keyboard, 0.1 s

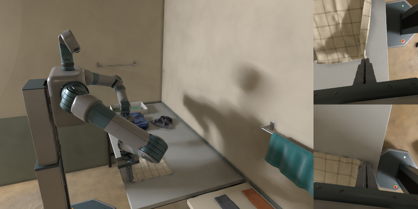R -146 886 1015, 8 100 3, -93 9 -36, 2. L -222 813 1402, 0 100 0, -93 0 -37, 2. Base. Camera 900, 1 36 93, 100 -2 0

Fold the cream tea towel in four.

R> x1 L> x2
